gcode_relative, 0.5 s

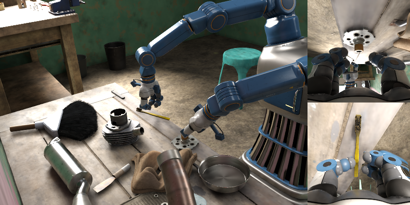R 631 -297 44, -3 -1 -100, -93 -37 3, 12, tips 0 -18 108, 15 16 109, -15 16 109. L 644 3 74, 13 -64 -76, 98 21 0, 41, tips 0 32 116, 15 -31 117, -15 -31 117. Camera 1212 746 649, -44 -78 -44, -85 53 -8

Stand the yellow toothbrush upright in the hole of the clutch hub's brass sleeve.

T1 G91 G1 X1.0 Y1.6 Z-24.4 A0.0 B0.0 C-0.5 S12.5
T2 G91 G1 X0.0 Y0.0 Z0.0 A0.0 B0.0 C0.0 S40.4
